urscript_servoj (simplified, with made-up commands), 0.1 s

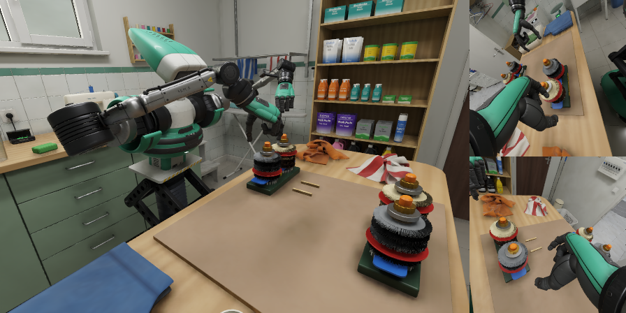R joints 117 57 -84 108 105 -65 29, 493 -100 229, -14 27 -95, 86 50 1, 47, tips 15 4 124, 15 89 125, 6 43 74, -10 40 66, -22 39 59. L joints 128 72 -94 108 128 -79 -35, 432 220 228, 0 0 -100, -26 96 0, 28, tips 15 -17 124, 15 -76 125, 6 -44 74, -10 -41 66, -22 -39 60. Torso joints 216. Base. Camera 734 -709 413, -46 82 -35, 88 48 -3
right: servoj([2.0336, 1.0028, -1.4726, 1.8878, 1.8255, -1.1327, 0.5104])
right: rq_move(131)
right: set_thumb([0.015, 0.004, 0.124])
right: set_index([0.015, 0.089, 0.125])
right: set_middle([0.006, 0.043, 0.074])
right: set_ring([-0.010, 0.040, 0.066])
right: set_little([-0.022, 0.039, 0.059])
left: servoj([2.2271, 1.2609, -1.6386, 1.8762, 2.2280, -1.3832, -0.6150])
left: rq_move(181)
left: set_thumb([0.015, -0.017, 0.124])
left: set_index([0.015, -0.076, 0.125])
left: set_middle([0.006, -0.044, 0.074])
left: set_ring([-0.010, -0.041, 0.066])
left: set_little([-0.022, -0.039, 0.060])
set_torso([0.216])
set_base([0.000, 0.000, 0.0000])

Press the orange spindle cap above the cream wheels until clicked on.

right: servoj([2.0211, 1.0693, -1.4660, 1.8588, 1.8685, -1.1605, 0.4068])
right: rq_move(130)
right: set_thumb([0.015, 0.005, 0.124])
right: set_index([0.015, 0.090, 0.125])
right: set_little([-0.021, 0.039, 0.059])
left: servoj([2.2258, 1.2612, -1.6395, 1.8763, 2.2272, -1.3826, -0.6161])
left: rq_move(180)
left: set_middle([0.006, -0.044, 0.073])
left: set_little([-0.021, -0.039, 0.060])
set_base([0.000, 0.000, -0.0001])
